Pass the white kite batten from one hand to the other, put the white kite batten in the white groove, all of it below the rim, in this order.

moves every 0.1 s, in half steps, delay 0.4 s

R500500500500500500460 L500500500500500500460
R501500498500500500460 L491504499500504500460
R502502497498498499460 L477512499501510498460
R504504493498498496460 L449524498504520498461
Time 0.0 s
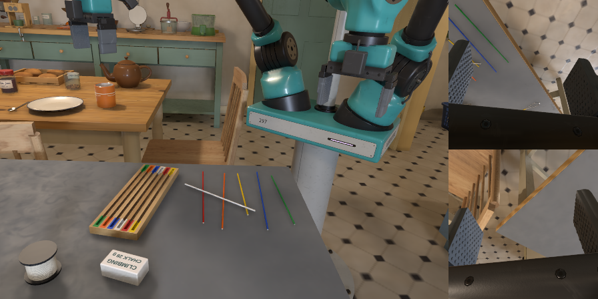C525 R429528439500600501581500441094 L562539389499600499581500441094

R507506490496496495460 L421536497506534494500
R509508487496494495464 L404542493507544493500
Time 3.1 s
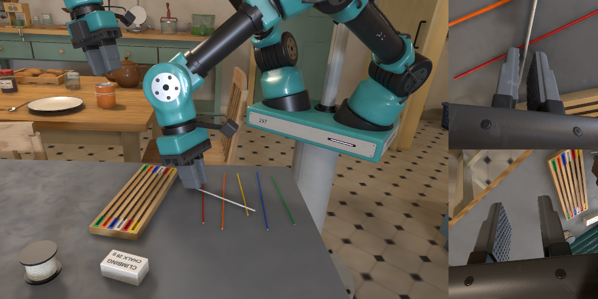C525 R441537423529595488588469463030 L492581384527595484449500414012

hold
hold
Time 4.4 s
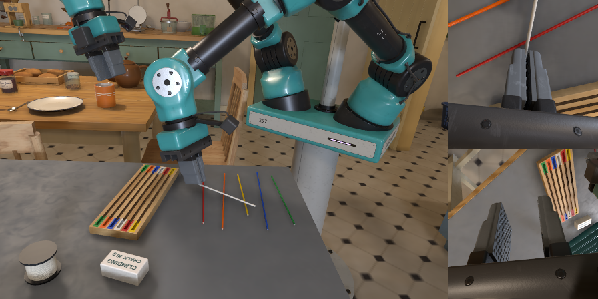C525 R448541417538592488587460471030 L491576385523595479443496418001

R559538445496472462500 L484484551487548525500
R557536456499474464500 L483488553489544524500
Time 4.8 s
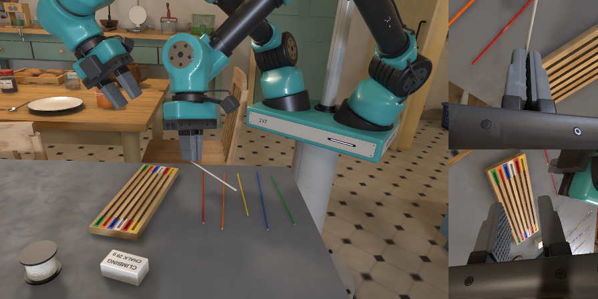C525 R461550401564577494576436491030 L488568392498592461421475444001

R550526489501486477500 L487486542496530517500
R534520496501490487500 L492490528499520513500
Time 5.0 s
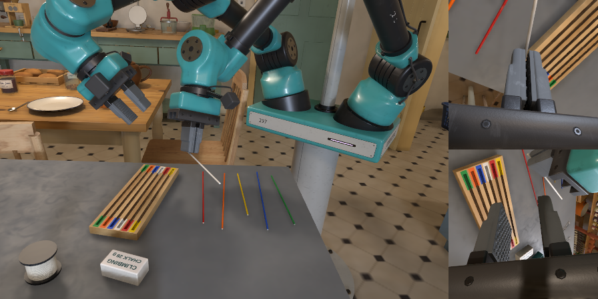C525 R467554396574567500567426499030 L487567398483589458415465461001

R516508501 L496492514500510507500
L498498503
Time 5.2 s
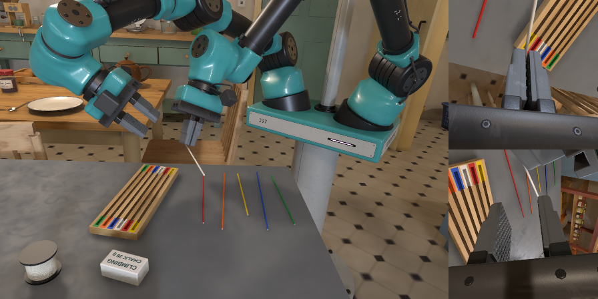C525 R474558393581558507558418505030 L485565404469586459413457475001

L498500499
hold
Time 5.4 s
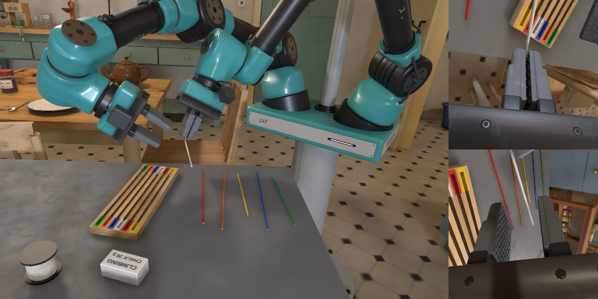C525 R479560392585551512551414507030 L484564409461583461414452485001

hold
hold
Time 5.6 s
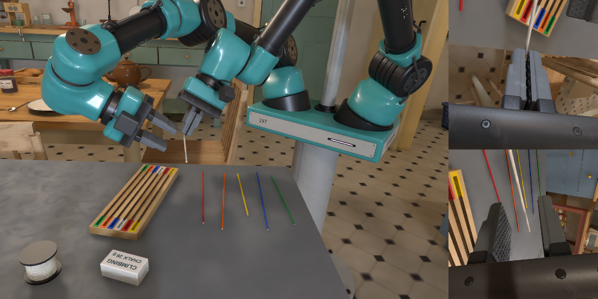C525 R481561392585550513550414507030 L483563410458583462414450487001

R507506500501500498486
R514512500501500498482
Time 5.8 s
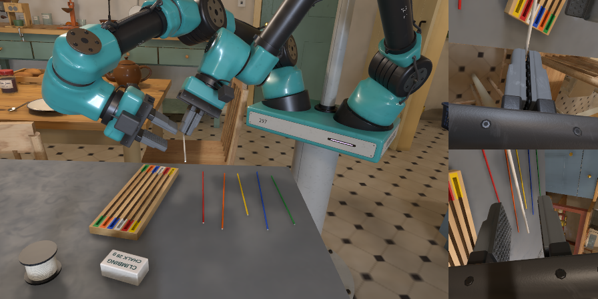C525 R480561392585550513550414507030 L483563410458583462414450487001

R522518500
R523516501
